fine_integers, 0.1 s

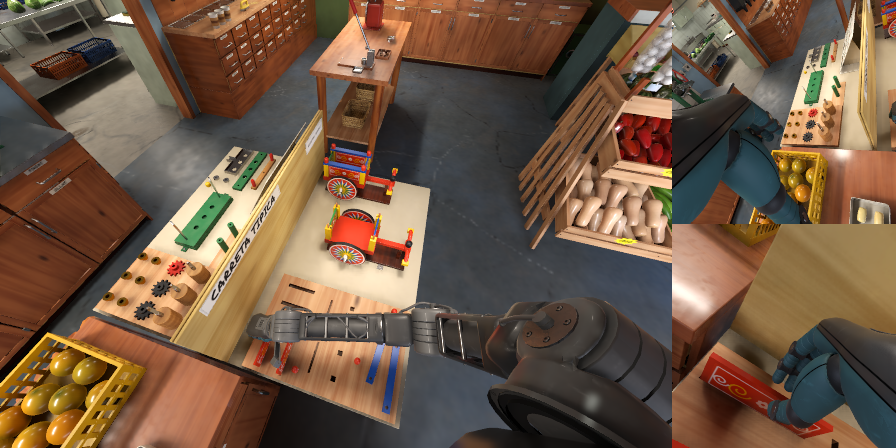R 491 -28 945, -1 0 -100, 91 42 0, 18, tips 15 31 125, 24 64 125, 6 64 125, -10 40 66. L 420 401 1542, 0 0 -100, -88 47 0, 96, tips 15 12 123, 21 -106 124, 4 -106 125, -13 -107 122. Base. Head -48 55. Camera 209 -54 1806, 39 -43 -81, -74 -67 0
49139,-2804,94468,-16823,-26453,13,1832,1524,3071,12465,2362,6439,12546,612,6367,12532,-994,4001,6637,42003,40110,154154,16087,-26953,49,9600,1505,1200,12308,2111,-10567,12423,401,-10621,12530,-1254,-10688,12155,0,0,0,-8303,9524

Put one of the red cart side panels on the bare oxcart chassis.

49074,-2729,93468,-16820,-26459,-12,980,1524,3571,12465,2362,5939,12546,612,5867,12532,-992,4001,6601,41981,40133,154135,16088,-26954,47,9600,1502,1198,12309,2112,-10566,12424,401,-10619,12530,-1256,-10688,12155,10,2,2,-8297,9525
